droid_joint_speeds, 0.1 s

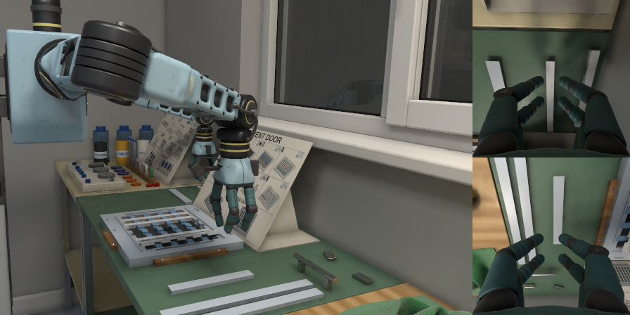R joints 38 95 -53 126 84 -76 -56, 347 -374 135, 0 0 -100, 1 100 0, 21, tips 19 -19 131, 19 19 131, -19 19 131, -19 -19 131. L joints 76 35 -95 46 -89 73 11, 595 346 56, 0 0 -100, 100 1 0, 21, tips 19 19 131, 19 -19 131, -19 -19 131, -19 19 131. Torso joints 688. Base. Camera -47 -1134 421, 46 87 -18, 89 -46 3

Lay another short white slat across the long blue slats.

[0.00, 0.00, 0.00, 0.00, 0.00, 0.00, 0.00, 0.81, 0.000, 0.000, 0.000, 0.000, 0.000, 0.000, 0.000, 0.000, 0.000, 0.000, 0.000, 0.000, -0.08, -0.02, -0.01, -0.03, 0.00, -0.08, -0.01, 0.81, 0.000, 0.000, 0.000, 0.000, 0.000, 0.000, 0.000, 0.000, 0.000, 0.000, 0.000, 0.000, 0.000, 0.000, 0.000, 0.00]
